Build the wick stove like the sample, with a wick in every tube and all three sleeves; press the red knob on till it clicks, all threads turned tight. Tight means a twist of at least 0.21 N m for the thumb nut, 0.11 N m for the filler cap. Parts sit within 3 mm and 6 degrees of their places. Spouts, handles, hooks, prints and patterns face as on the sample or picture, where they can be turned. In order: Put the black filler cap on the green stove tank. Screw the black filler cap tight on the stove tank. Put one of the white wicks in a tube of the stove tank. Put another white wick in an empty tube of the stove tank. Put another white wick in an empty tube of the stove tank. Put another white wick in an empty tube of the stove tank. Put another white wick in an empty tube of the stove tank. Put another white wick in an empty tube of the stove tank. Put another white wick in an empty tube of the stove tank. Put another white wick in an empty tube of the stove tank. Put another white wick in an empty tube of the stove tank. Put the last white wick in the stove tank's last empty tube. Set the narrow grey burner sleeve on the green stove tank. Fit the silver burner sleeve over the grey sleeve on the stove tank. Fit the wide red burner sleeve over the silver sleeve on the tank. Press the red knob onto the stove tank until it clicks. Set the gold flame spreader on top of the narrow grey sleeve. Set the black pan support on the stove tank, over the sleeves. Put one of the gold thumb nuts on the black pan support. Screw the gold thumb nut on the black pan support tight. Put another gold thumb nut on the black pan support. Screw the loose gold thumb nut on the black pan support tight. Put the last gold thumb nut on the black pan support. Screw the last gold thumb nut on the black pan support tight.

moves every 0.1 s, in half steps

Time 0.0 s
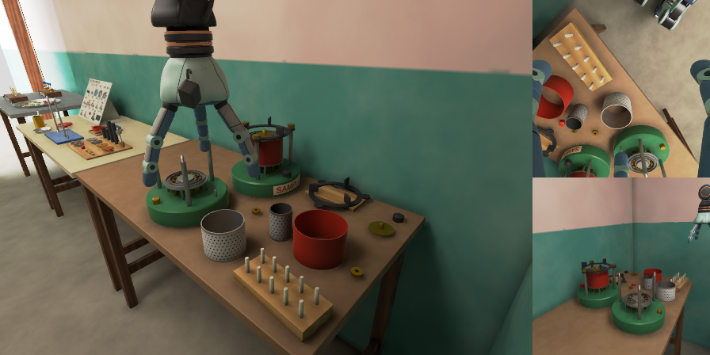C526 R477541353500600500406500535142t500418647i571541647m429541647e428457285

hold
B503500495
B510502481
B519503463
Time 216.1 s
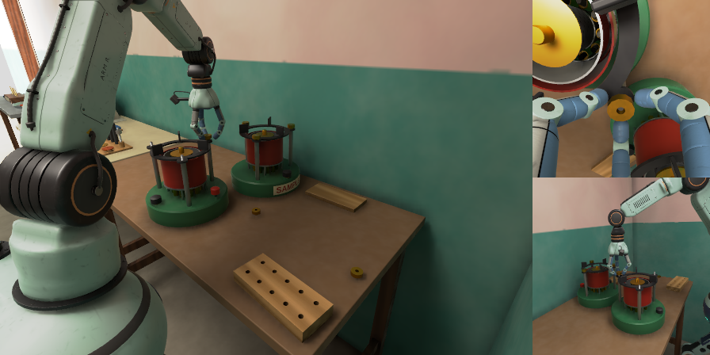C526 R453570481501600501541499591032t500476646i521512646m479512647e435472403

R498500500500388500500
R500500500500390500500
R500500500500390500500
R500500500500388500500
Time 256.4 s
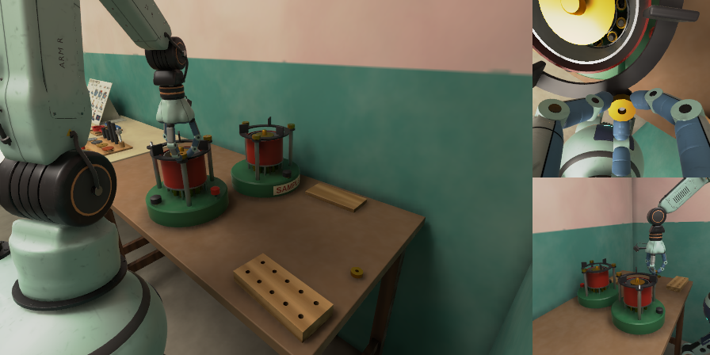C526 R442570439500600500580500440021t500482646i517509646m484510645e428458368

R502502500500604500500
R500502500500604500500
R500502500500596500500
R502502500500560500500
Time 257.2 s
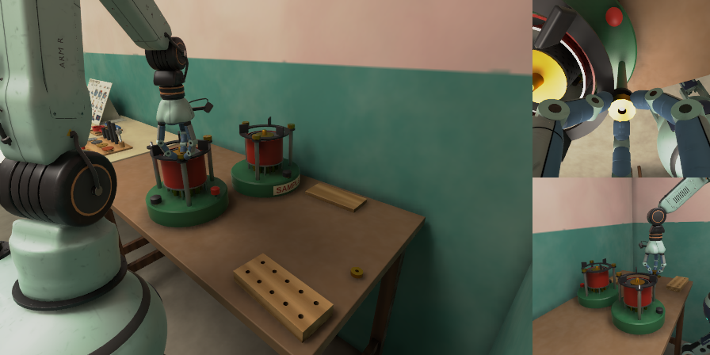C526 R442570439500600501497501400021t500482646i517509646m484510645e428458368

R502502500500490500500t500503499i496498499m503498499
R502502500500450500500t500499500i501500500m499501500
R500502500500410498500t500497500i503501500m498502500
R500502500500392498500t500497500i503501500
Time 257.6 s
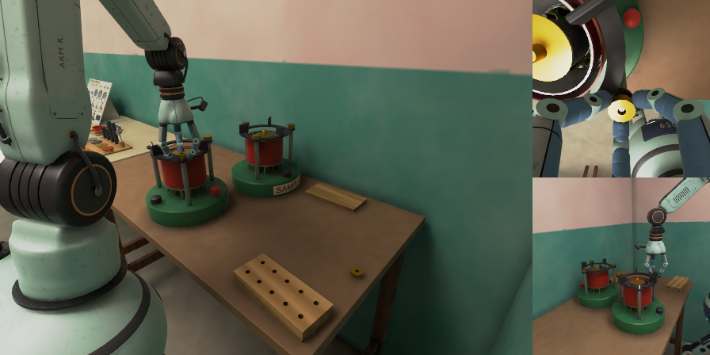C526 R443570439501600501541500409026t500480646i519511646m482511646e428458368

R500500500500388500500m499501500
R500500500500386500500
R500500500500388500500t500498500
R500500500500388500500i501501500m499501500
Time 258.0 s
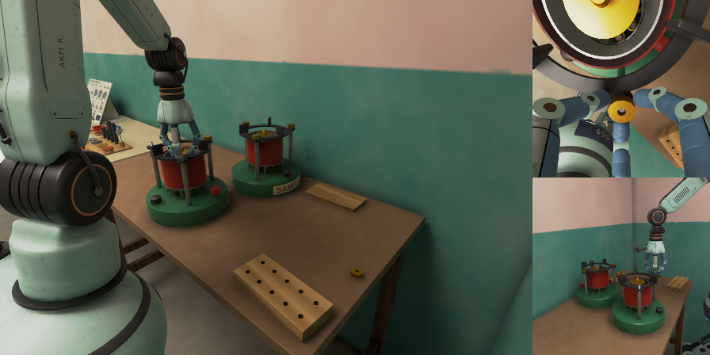C526 R443570439500600501595500470029t500477646i520511646m481511646e428458368

R500500500500390500500
R500500500500390500500m498501500
R500500500498388500500t500499501m499500501
R500500500500386500500m499500501
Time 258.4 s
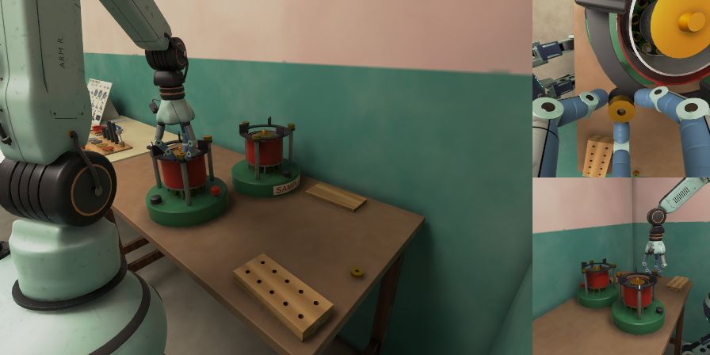C526 R442570439500600500586500551032t500476647i521512646m479512646e428458369

R500500500500390500500
R502500498500390498500
R500500500500388498500
R500500500500388500500
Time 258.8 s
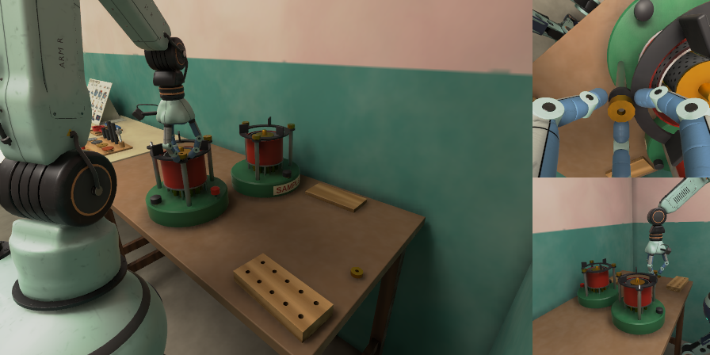C526 R443570439501600501520499598033t500476647i521512646m479512647e428458368

R500500500500388500500
R500500500500388500500
R500500500498388500500
R500500500498390500500
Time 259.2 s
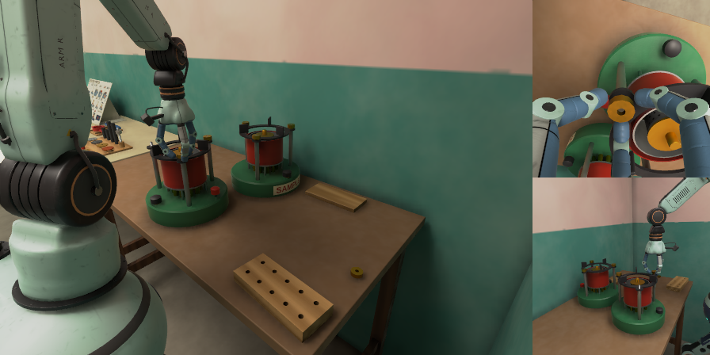C526 R443570439500600500449500586033t500476647i521512646m479512647e428458368

R500500500500390500500
R500500500500388500500
R500500500500388498500
R500500500500388500500
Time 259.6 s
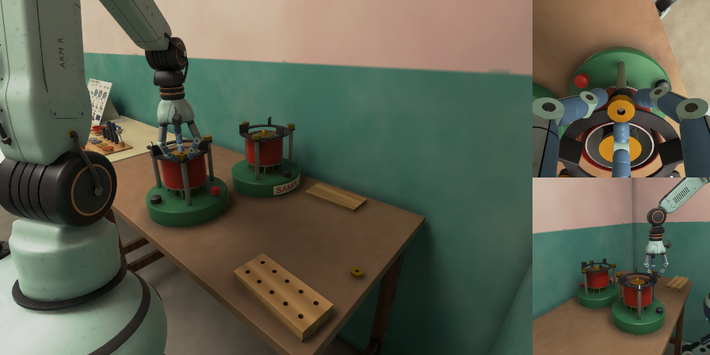C526 R443570439500600500402500521033t500476647i521512646m479512647e428458369

R500500500500388500500
R500500500500390500500
R500500500500388500500
R500500500500388500500
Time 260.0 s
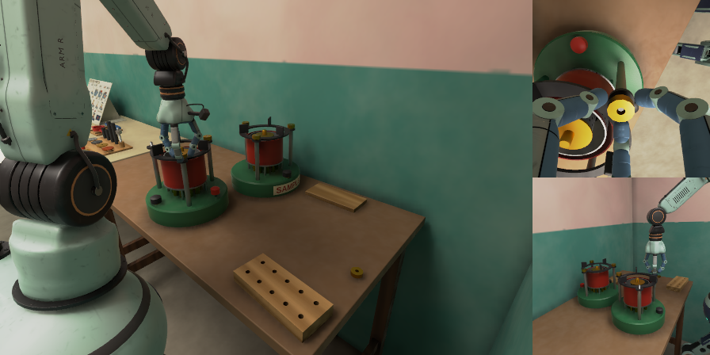C526 R443570439500600500426500433033t500476647i521512646m479512647e428458369

R500500500500396500500
R500500500500436500500
R500500500502478500500
hold
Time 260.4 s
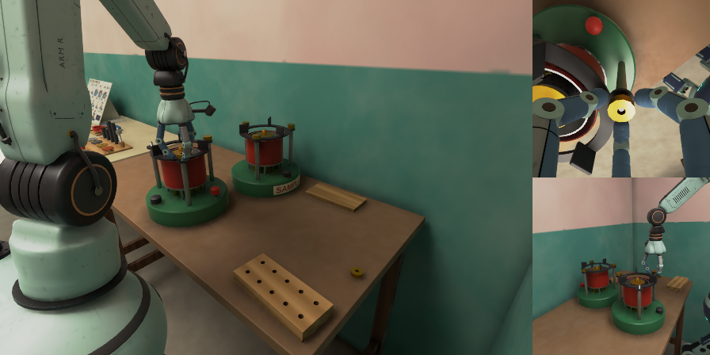C526 R443570439500600501457501410033t500476647i521512646m479512647e428458368

hold
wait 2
Rt500506500i497498501m505497500
hold
Ri496498500
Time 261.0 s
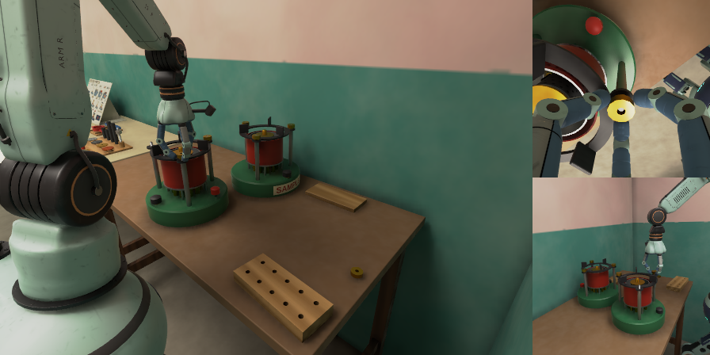C526 R443570439500600501457501410026t500480647i519511647m482511647e428458368

R500500500500508500500t500503498i497498498m503498498
R500500500500546500500t500506497i493496496m508495496
R500500500500588500500t500509496i490494495m511493494
R500500500500608500500t500510495i488494494m512492493
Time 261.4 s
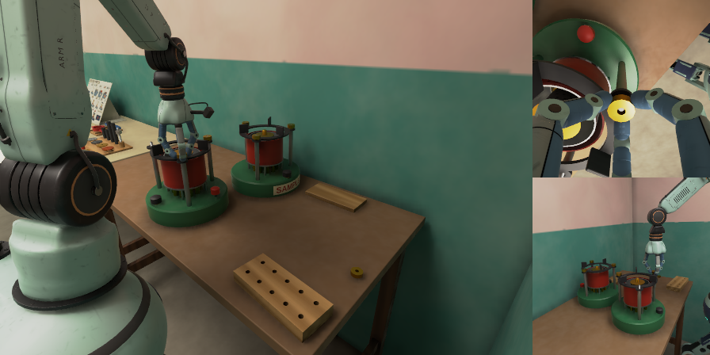C526 R443570439500600501430501429023t500481646i517510646m484510646e428458368

R500500500500612500500t500512494i486493493m514490492
R500500500500610502500t500513494i486492493m514490492
R500498500500612502500
R500498500500612500500
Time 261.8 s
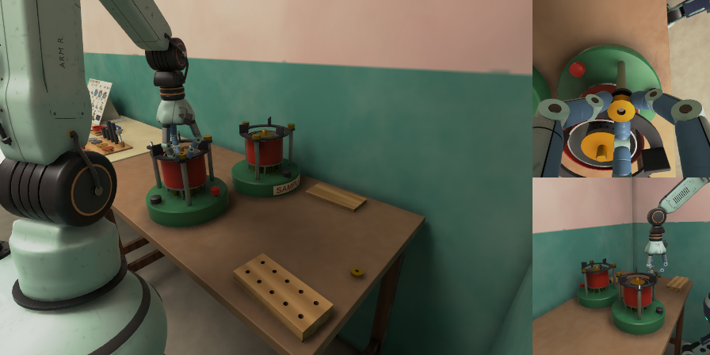C526 R443570439500600501400500504021t500482646i516510646m484510646e428458368

R500500500500614500500
R500498500500612500500
R500498500500612502500
R500500500500612502500
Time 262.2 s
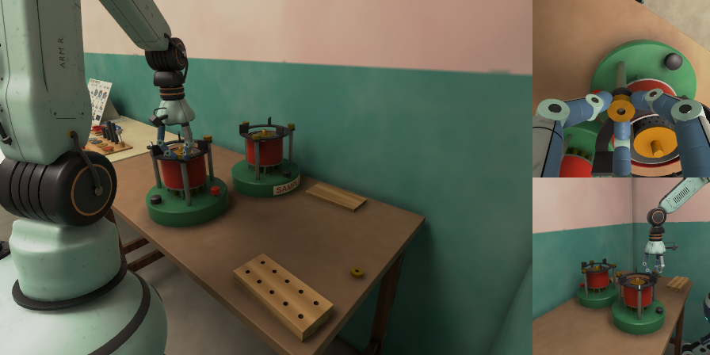C526 R443570439500600501436500577021t500482646i516509646m485510646e428458369

R500498500500612500500m513489492
R500498500500612500500
R498500500500614500500
R500498500500612500500
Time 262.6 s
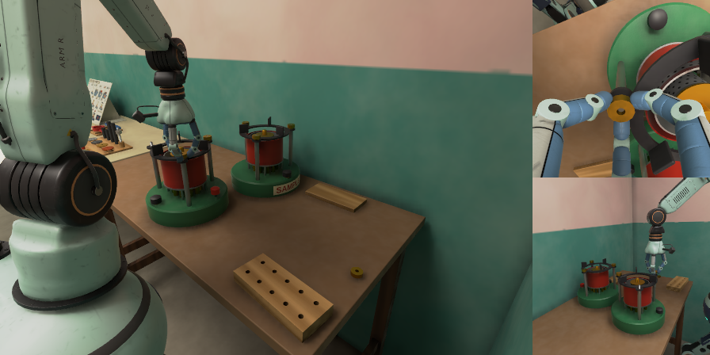C526 R443570439500600500515500599021t500482646i516510646m484510646e428458369

R500498500500612500500
R498500500502612500500
R498500500502612500500
R500498500500612500500
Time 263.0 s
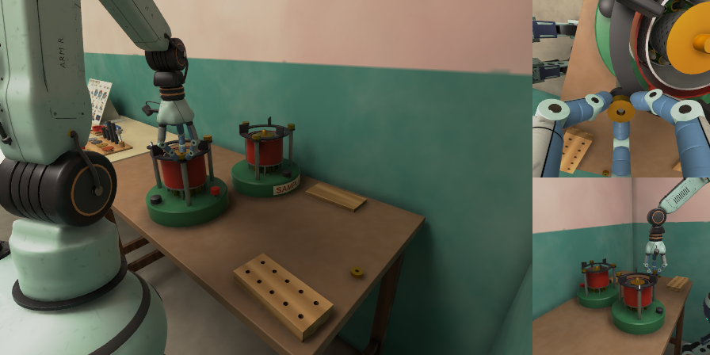C526 R443570439501600501583499555021t500482646i516510646m484510646e428458369

R500498500500612502500
R500498500500612500500
R500498500500614500500
R498500500500612500500
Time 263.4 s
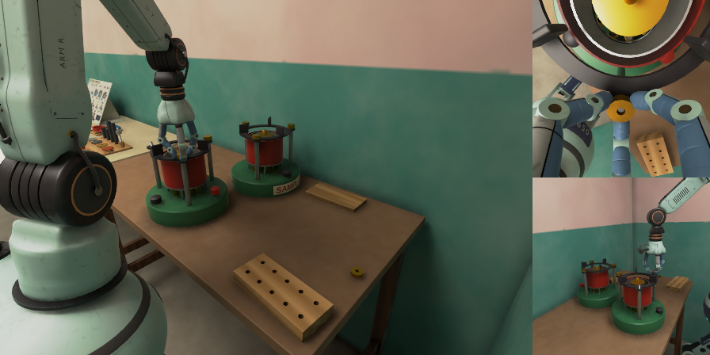C526 R443570439500600500597500475021t500482646i516510646m484510646e428458369

R498498500502612500500i488491493m514488491
R500498500500612500500
R500498500500612500500
R500498502500612500500
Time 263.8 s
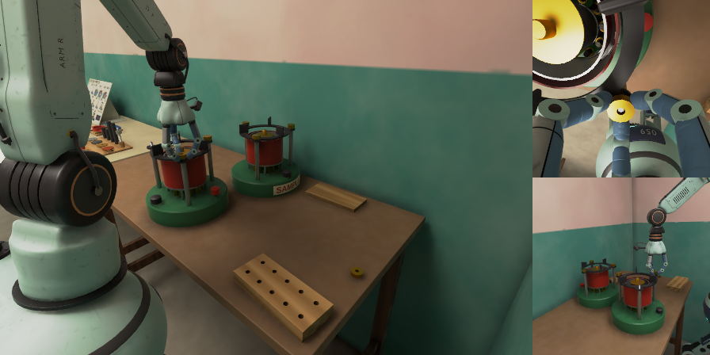C526 R443570439500600500546500411021t500481646i516509646m484509646e428458369

R500498502500602500500
R500498500500566500500
hold
Rt500511495i490493495m511489493
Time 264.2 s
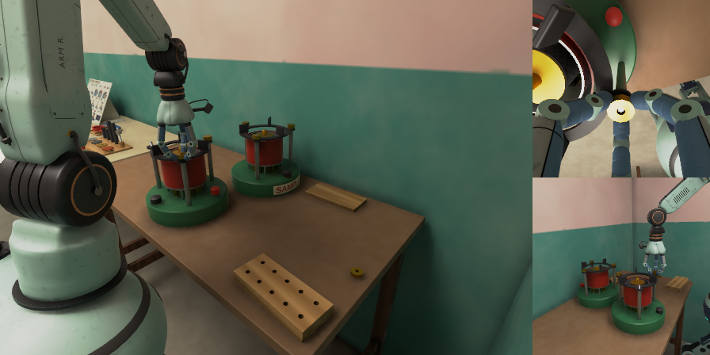C526 R443570439500600501498501400021t500481646i516509646m484509646e428458369

R500498502500500500500t500509496i493495496m508491495
hold
Rt500507497i494496497m507493496
Rt500502499i498498499m503497499
R500500500500490500500t500499500i501500500m499500500
R500500500500452500500t500497500i502501500m497501500
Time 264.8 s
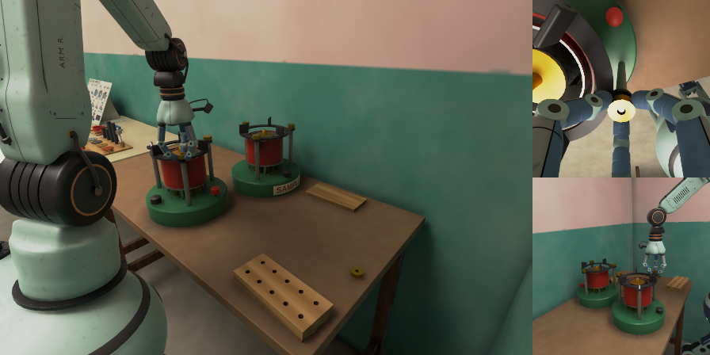C526 R443570439500600501499501400023t500481646i517510646m483510646e428458369

R500500500500412500500t500497500i503501500
R500500500500392500500
R500500500500388500500t500498500i501500500m499501500
R500500500500388500500i501501500m499501500
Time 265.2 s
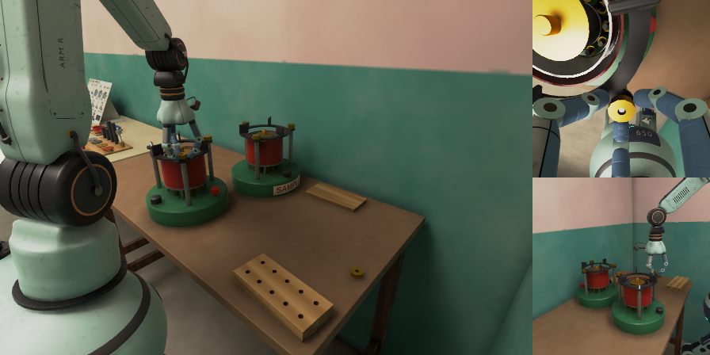C526 R443570439500600501568500426029t500477646i520511646m480511646e428458369

R500500500500388500500t500498500m499501500
R500500500500388500500m499501500
R500500500500390500500
R500500500500388500500
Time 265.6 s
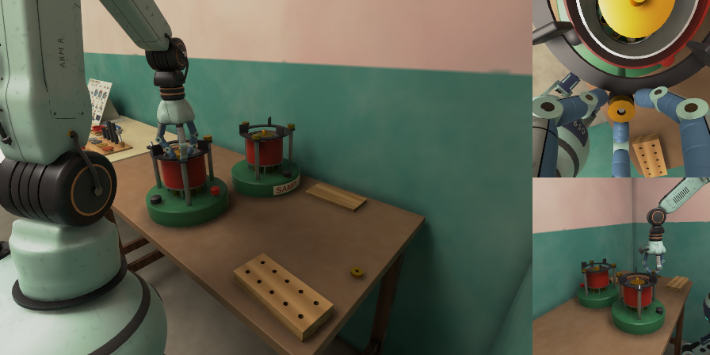C526 R443570439500600500600500501032t500476646i520512646m479512646e428458369

R500500500500390500500i501500500
R500500500500388500500
R500500500500390500500
R500500500500388500500
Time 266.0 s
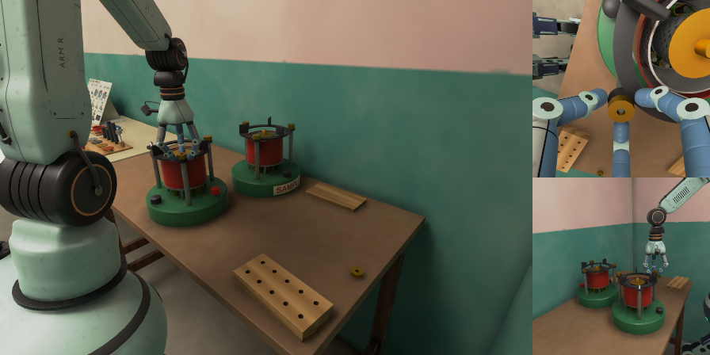C526 R443570439500600500574500567033t500475646i521512646m479512646e428458369

R500500500500388500500
R500500500500388500500
R500500500500390500500
R500500500500388498500
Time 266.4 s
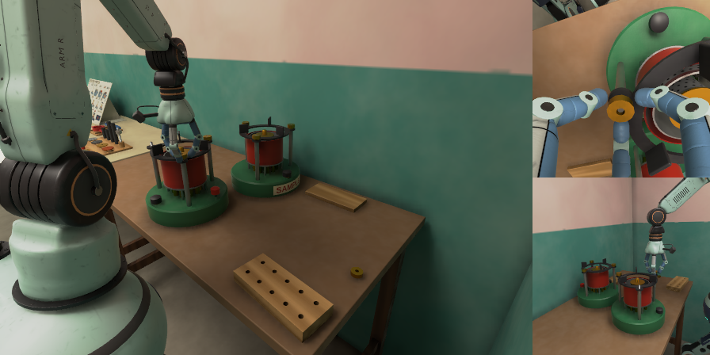C526 R442570439500600500489499599033t500475646i521512646m479512646e428458369

R500500500500390498500
R500500500500388500500
R500500500500388500500
R500500500500388500500
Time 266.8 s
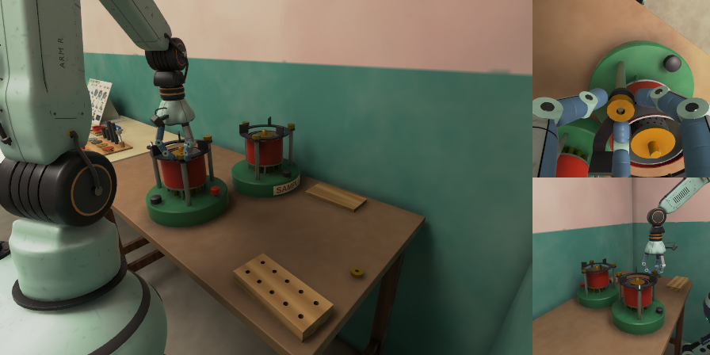C526 R443570439500600501419500559033t500475646i521512646m479512646e428458369

R500500500500386500500
R500500500500388500500
R500500500500390498500
R500500500500388498500
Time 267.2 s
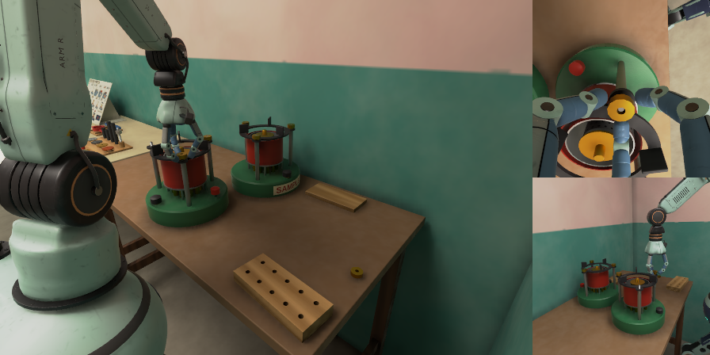C526 R443570439500600501402500480033t500475646i521512646m479512646e428458369

R500500500500388500500
R500500500500390500500
R500500500500396500500
R500500500500434500500
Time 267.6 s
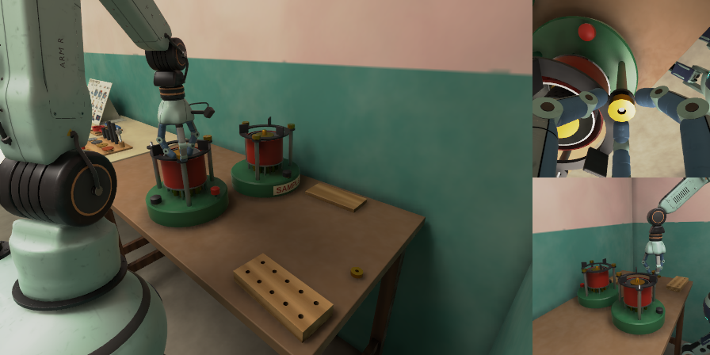C526 R443570439500600501441501420033t500475646i521512646m479512646e428458369

hold
hold
R500500498500500500500
hold
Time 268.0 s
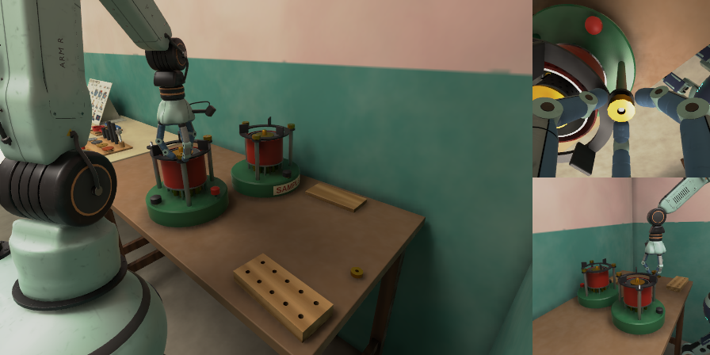C526 R443570439500600501457501410033t500475646i521512646m479512646e428458369

R500500500
Rt500504500i496498500m504498500
hold
R500500500500502500500t500504500m504498500
Rt500501500i499499500m501499500
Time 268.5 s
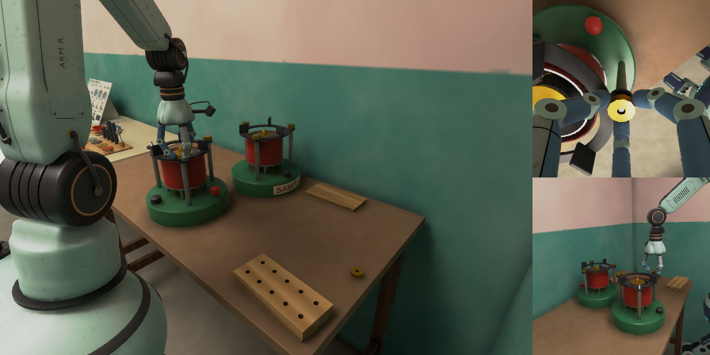C526 R443570439500600501457501410026t500479646i518511646m483510646e428458369

R500500500500506500500t500505498i494496497m506496497
R500500500500544500500t500508496i489494494m511494494
R500500500500588500500i489494495
R500500500500610500500t500508497m509494495
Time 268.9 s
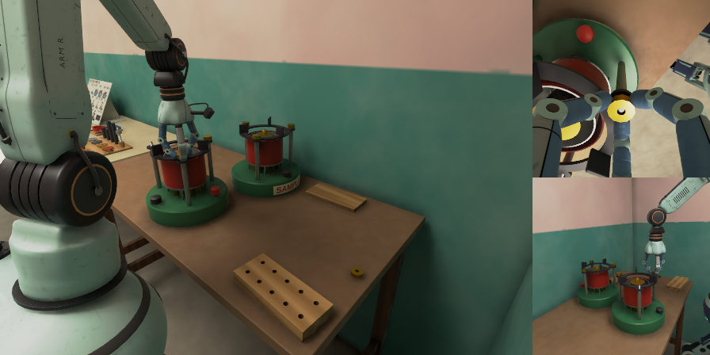C526 R443570439500600501429501429022t500481645i517509645m485510645e428458369

R500500500500610500500t500508497i488495495m510492495
R500498500500612500500t500510496i486495494m512491494
R500498500500612500500t500511495i485494492m513491492
R500500500500612500500i485494493m514491492
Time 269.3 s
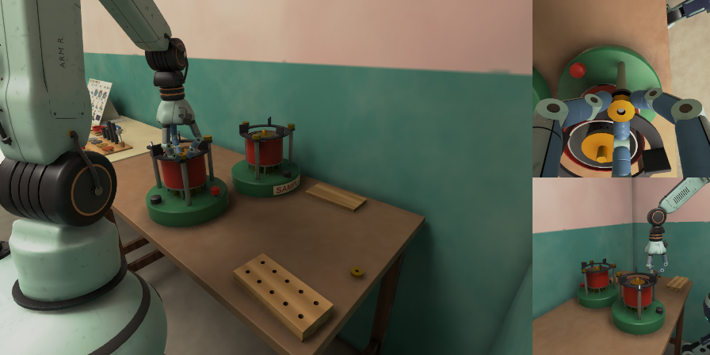C526 R443570439500600501400500505022t500481646i517509645m484509646e428458369

R500500500500612500500
R500498500500610502500
R500498500500610502500
R500500500500612500500
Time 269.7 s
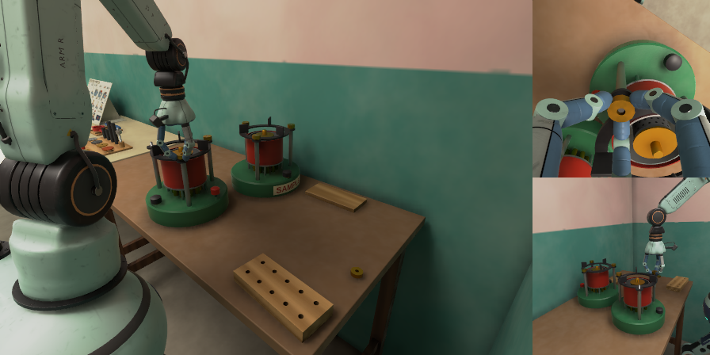C526 R443570439500600501436500577021t500481646i517509645m484509646e428458369

R500500500500614500500
R500498500500612500500
R500498500500612500500
R500500500500612500500
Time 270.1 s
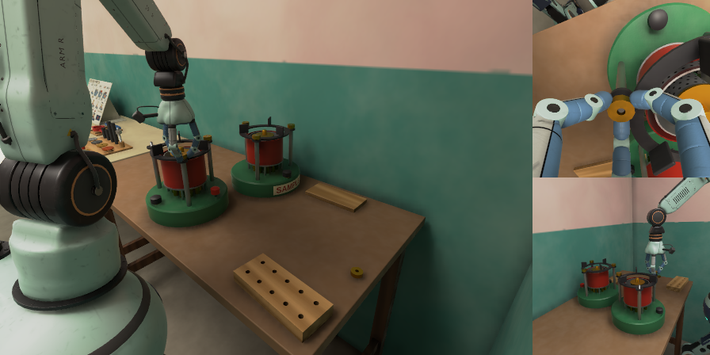C526 R443570439500600500504500600021t500481646i517509646m484509646e428458369

R500500500500612500500
R500498500500612500500
R500498500502612500500
R500500500502614500500i485495492
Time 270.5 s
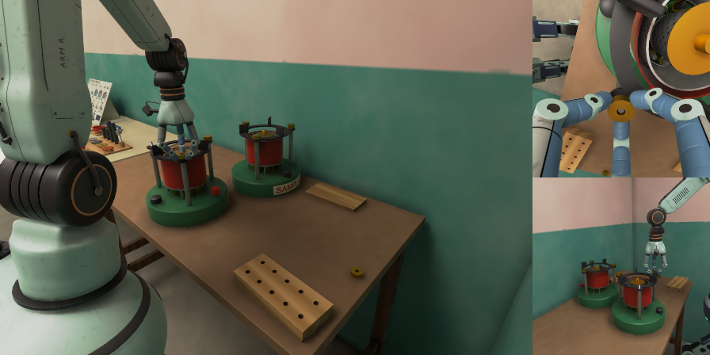C526 R443570439500600500583499556021t500481646i517509645m484509646e428458369

R500500500500612500500
R500498500500612500500
R500498500500612500500
R500500500502612500500
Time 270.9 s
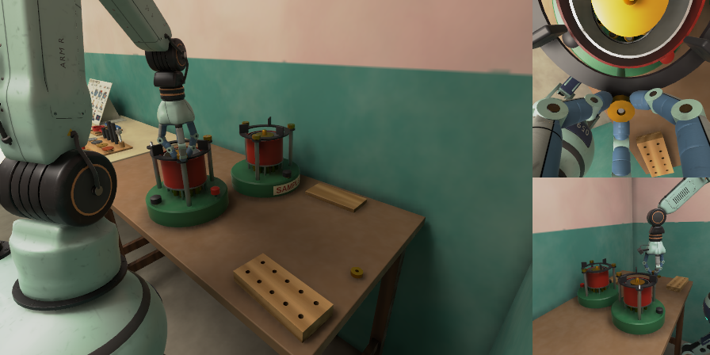C526 R443570439500600500597500475021t500481645i516509645m484509646e428458369

R500500500502612500500
R500498500500612500500
R500498500500612502500
R500498500500612500500
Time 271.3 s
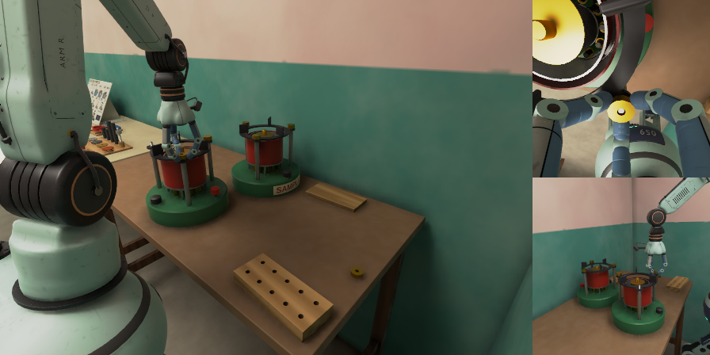C526 R443571439500600501546501411021t500481645i516509645m484509646e428458369

R500498500500604500500
R500498500500564500500
R500498500500524500500
hold
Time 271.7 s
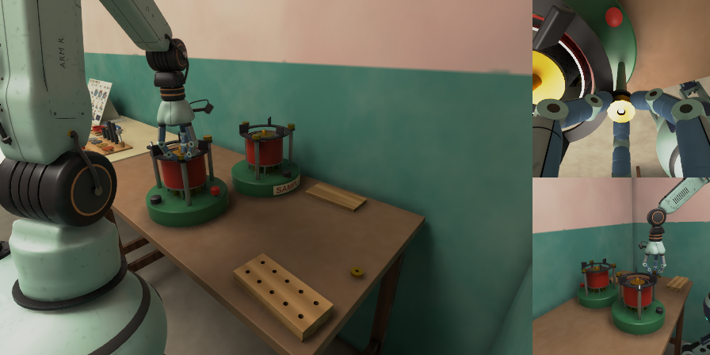C526 R443571439500600501498501400021t500481645i516509645m484509646e428458369

Rt500508497i487497495m511492494
hold
hold
R498498498t500506497i490497495m509493495
